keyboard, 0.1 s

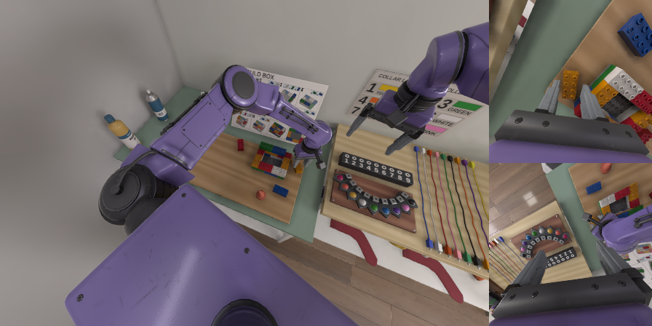R 344 349 283, 0 100 0, -79 0 62, 94. L 253 639 377, 0 100 0, -100 0 -7, 41. Base. Head 38 59. Camera 704, 0 86 51, 100 0 0

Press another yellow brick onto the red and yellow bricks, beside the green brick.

L> d1
